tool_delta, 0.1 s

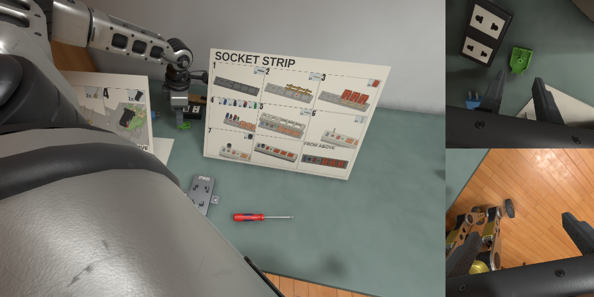R 411 189 -167, 0 100 0, 70 0 -72, 110. L -141 479 493, -14 99 -3, 18 0 -98, 36. Base. Head 46 53. Camera 1330, 0 80 61, 100 0 0

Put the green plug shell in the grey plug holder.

R500500500 L507498513500500500499 B500500500
